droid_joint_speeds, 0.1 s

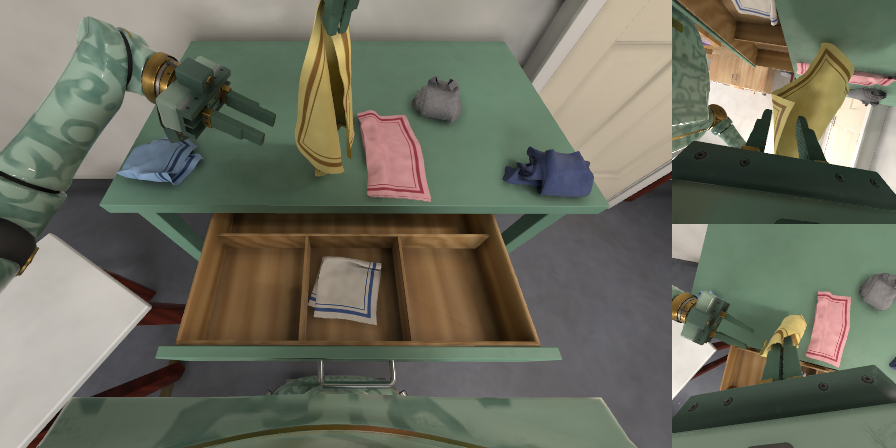R joints 150 18 -106 99 -94 79 31, 544 0 1058, 42 20 -89, 43 -90 0, 2. L joints 69 39 -40 90 155 -99 -34, 533 113 924, -24 -91 -34, 97 -26 -1, 34. Torso joints 172. Base. Head 0 60. Camera 212 0 1186, 50 0 -87, 0 -100 0

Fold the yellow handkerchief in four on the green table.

[0.00, 0.00, 0.00, 0.01, 0.00, 0.00, 0.00, 1.00, 0.00, 0.00, 0.00, 0.01, 0.00, 0.00, 0.00, 0.69, 0.000, 0.000, 0.000, 0.00, 0.00, 0.00]
